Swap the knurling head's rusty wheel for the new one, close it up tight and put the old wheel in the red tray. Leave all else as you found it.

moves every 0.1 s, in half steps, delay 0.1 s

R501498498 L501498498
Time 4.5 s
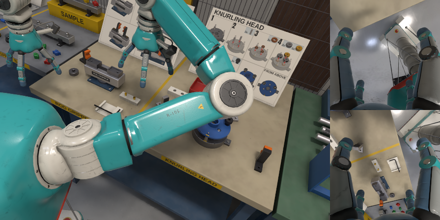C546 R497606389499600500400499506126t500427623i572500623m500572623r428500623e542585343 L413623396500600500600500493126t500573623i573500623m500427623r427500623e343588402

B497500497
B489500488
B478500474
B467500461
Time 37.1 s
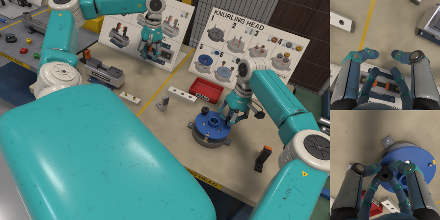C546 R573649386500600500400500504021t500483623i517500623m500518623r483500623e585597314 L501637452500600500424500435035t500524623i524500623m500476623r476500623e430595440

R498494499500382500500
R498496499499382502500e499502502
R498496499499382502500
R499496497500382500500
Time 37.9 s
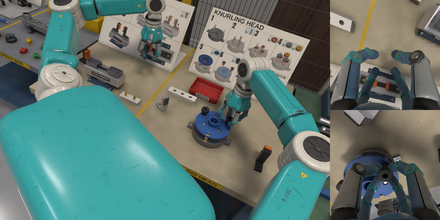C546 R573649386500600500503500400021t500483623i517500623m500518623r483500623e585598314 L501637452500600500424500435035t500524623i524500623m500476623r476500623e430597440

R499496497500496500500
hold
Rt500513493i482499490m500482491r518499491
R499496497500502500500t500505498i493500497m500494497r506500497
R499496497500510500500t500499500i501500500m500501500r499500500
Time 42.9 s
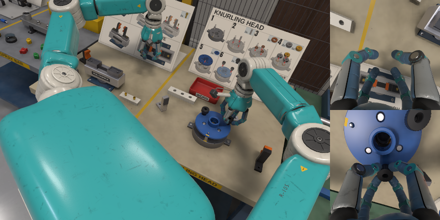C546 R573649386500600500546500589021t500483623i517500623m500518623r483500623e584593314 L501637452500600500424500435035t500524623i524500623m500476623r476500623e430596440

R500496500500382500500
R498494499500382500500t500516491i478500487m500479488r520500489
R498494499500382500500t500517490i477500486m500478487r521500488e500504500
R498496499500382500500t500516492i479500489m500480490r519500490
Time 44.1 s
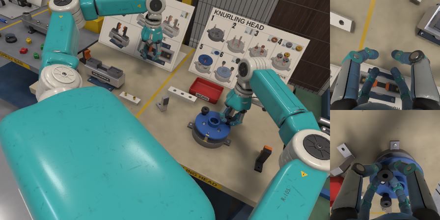C546 R573649386500600500413500451021t500483623i517500623m500518623r483500623e585598314 L501637452500600500424500435035t500524623i524500623m500476623r476500623e430596440

R499492497500382500500t500514493i481499490m501482491r517499491
R499490497500382500500t500516491i479499488m501480489r520499489
R499488497500390500500t500517491i477499487m501478487r522499488e502500501
R498494499500430500500t500518490i476499485m501477486r523499487e500498500
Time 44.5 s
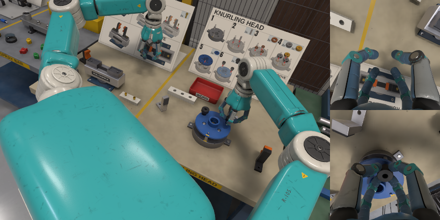C546 R573648386500600500483500402021t500483623i517500623m500518623r483500623e585598314 L501637452500600500424500435035t500524623i524500623m500476623r476500623e430596440

Rm501477486
Rt500516492i479499489m501480490r519499490
R499496497500500500500t500513493i483499491m501484492r516499492
Ri483499491m501484492r516499492
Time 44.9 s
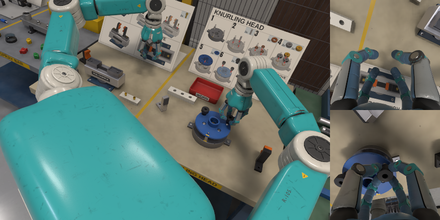C546 R573648386500600500503500400021t500483623i517500623m500518623r483500623e585598314 L501637452500600500424500435035t500524623i524500623m500476623r476500623e430596440

R499492497i482499491m501483491r516499492 L502496495501502498500
R500472496i482499491m501483491r516499492 L519496478501508498500
R499454482 L536498457500516500500
R501460444500504500500 L557498435500524500500
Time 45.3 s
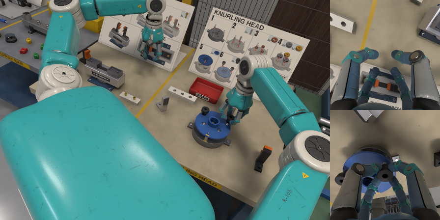C546 R573644386500600500503500400021t500483623i517500623m500518623r483500623e586595313 L504637449500600500421500438035t500524623i524500623m500476623r476500623e433597440

R501476402500506500500e566486420 L572500420500528500500
R505496380500506500500t500514493i481499490m501482491r517499491e572494401 L578498412500532500500
R503516379500506500500t500516492i479499488m501480489r519499490e562506403 L579496410500532500500
R500556406497506501500t500517491i477499487m501478488r521499488e546530426 L579500410500532500500
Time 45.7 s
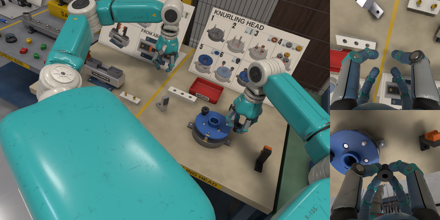C546 R574641365501600500499500400021t500483623i517500623m500518623r483500623e600594294 L520637432500600500410500457035t500524623i524500623m500476623r476500623e451598441

R500592441t500518490i476499486m501477487r522499487e529544454 L580500413500532500500
R499600473t500516492i479499489m501480489r519499490 L580500413500532500500
R500580491t500513493i482499491m501483491r516499492 L580498413500532500500
R496552498i482499491m501483491r516499492 L575494415501532498500e589486461
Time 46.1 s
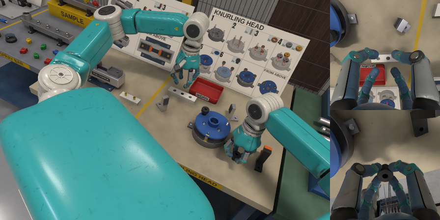C546 R575659354500600499497499400021t500483623i517500623m500518623r483500623e604604288 L538638413500600500402500480035t500524623i524500623m500476623r476500623e473600435

R496532498i482499491m501483491r516499492 L568498421501530498500e575476459
R498514499i482499491m501483492r516499492 L553498438501522498500e560482463
L536500457498514499500e543496473
Rt500514493i481499490m501482490r517499491 L518498479498508499500
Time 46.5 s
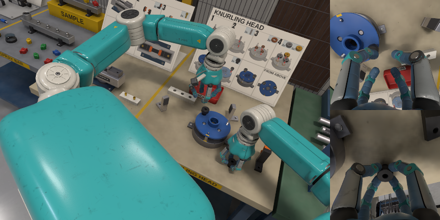C546 R574666354500600499497499400021t500483623i517500623m500518623r483500623e604606288 L551638398500600501400500500035t500524623i524500623m500476623r476500623e487597427

Rt500516492i479499488m501480489r519499490 L505498493
Rt500514493i481499490m501482490r517499491
Rt500515492i479499488m501480489r519499490
Rt500517491i477499487m501478487r521499488
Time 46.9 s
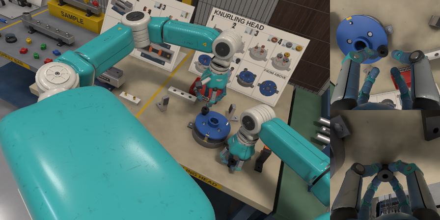C546 R574666354500600499497499400021t500483623i517500623m500518623r483500622e604606288 L553638396500600500400500502035t500524623i524500623m500476623r476500623e488597427

Rt500518490i476499485m501477486r522499487
Ri476499486m501477486r522499487 L497498501
Ri476499486m501477487r522499488
Ri476499486m501477487r522499488
Ri476499486m501477487r522499488
Ri476499486m501477487r522499488
Ri476499486m501477486r522499487
Ri476499486m501477486r522499487 L502510496
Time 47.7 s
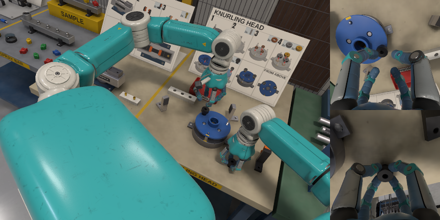C546 R574666354500600499497499400021t500483623i517500623m500518622r483500622e604606288 L553638396500600500400500502035t500524623i524500623m500476623r476500623e487597427

Ri476499486m501477487r522499488 L505534493
Rt500515492i479499489m501480489r519499490 L506548492
Rt500517491i477499487m501478488r521499488 L504548495
Rt500518490i476499486m501477487r522499487 L501536498
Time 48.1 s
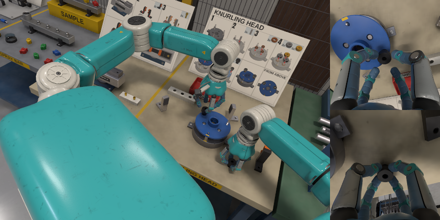C546 R574666354500600499497499400021t500483623i517500623m500518622r483500622e604606288 L554647395500600500400500502035t500524623i524500623m500476623r476500623e489602427

Ri476498486m501477487r522498488
Ri476498486m501477487r522498488
Ri476498486m501477487r522498488
Ri476498486m501477487r522498488 L498498499
Rt500509496i487499494m501488494r512499495 Lt500495500i495500500m500505500r505500500
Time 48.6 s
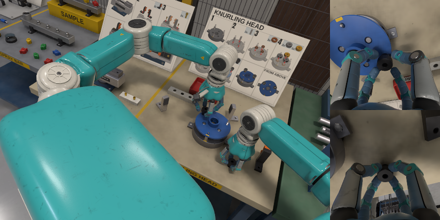C546 R574666354500600499497499400021t500483623i517500623m500518622r483500622e604606288 L554650395500600500400500502035t500524623i524500623m500476623r476500623e488603427

Rt500499500i499500500m500499500r501500500 L498498499500498500500
R500498500t500498500i501500500m500501500r499500500 Lt500494500i495500500m500505500r505500500
Rt500497500i502500500m500502500r497500500 L500496500500496500500t500494500i495500500m500505500r505500500
R500486500t500497500i503500500m500503500r497500500 Lt500495500i495500500m500505500r505500500
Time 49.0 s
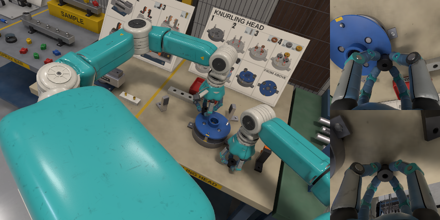C546 R574666354500600499497499400025t500481623i519500623m500520623r481500623e604606288 L554650395500600500400500500025t500519624i520500624m500480624r481500623e488603427

R498464499t500492500i508500500m500508500r492500500 Lt500500499i499500500m500501500r506500500
R498436499t500488500i512500500m500512500r488500500 L499498497500472500500t500493496i491500496m500508496r508500496
R501414498t500490500m500510500r490500500 L499498497500428500500t500484491i478500488m500521488r520500488
R516406489500508500500m500506500 L499498497500398500500t500477487i469500480m500530480r529500480
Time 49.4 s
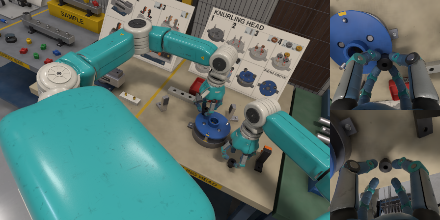C546 R575654354500600499497499400046t500470623i529500623m500529623r471500623e604600287 L554650395500600500403500474022t500518623i518500623m500482623r483500623e489603427

R538412473500518500500 L499496497501386498500t500481490i474500484m500525485r524500485
R562434459500526500500 L501496498501382498500i475500485m500524486
R575460450500532500500 L501496498498382499500
R570480454500530500500 L500496500498380499500t500480489i472500482m500527483r526500483
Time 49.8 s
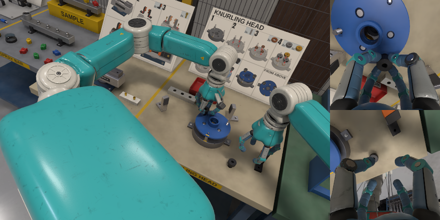C546 R589639345500600500476500403050t500468623i532500623m500531623r468500623e607593276 L554650395500600500468500405021t500517623i518500623m500482623r483500623e488602427

R552488466500522500500 L500496500500380500500t500478487i469500479m500530480r529500480
R531492479500514500500e503492473 L500496500500380500500t500476485i467500476m500533477r532500477
L500496500501380498500
L500494500501382498500
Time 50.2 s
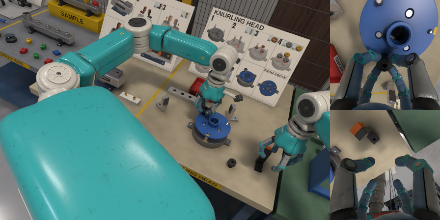C546 R595638341500600500468500405050t500468623i532500623m500531623r468500623e608592270 L554650395500600500545500411020t500516623i518500623m500482623r484500623e488601427

R498498499 L499494502500382500500t500479488i470500480m500530481r528500481
L499496502498380499500t500478486i468500478m500532478r530500479
L497496501500380500500t500477485i467500476m500533477r531500477
L497496501500380500500e497486501
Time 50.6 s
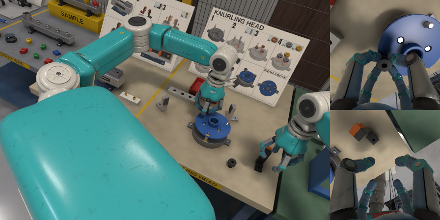C546 R595638341500600500468500405050t500468623i532500623m500531623r468500623e608592270 L554650395500600500598500479020t500516623i518500623m500483623r484500623e488600427

L497496501500380500500
L497494501500380500500
L497496501500382500500
L496496498500382500500
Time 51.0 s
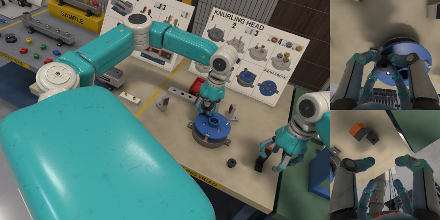C546 R595638341500600500468500405050t500468623i532500623m500531623r468500623e608592270 L554650395500600500577500563020t500516623i518500623m500482623r484500622e488598427

L496496498500380500500
L496496498498380499500
L496496498498382499500
L496496498500382500500t500479488i469500480m501530480r528500481
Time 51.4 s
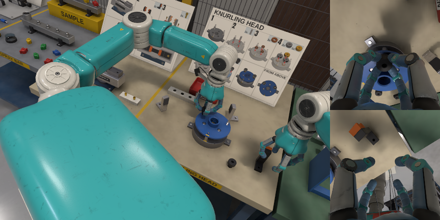C546 R595638341500600499468499405050t500468623i532500623m500531623r468500623e608592270 L554650395500600500499500600020t500516623i518500623m500482623r484500622e488596427

L497494497500380500500t500477486i467500477m501533477r531500478
L497496497500408500500m501533477
L499496497498456499500i467500476m501533477
Lm501533477
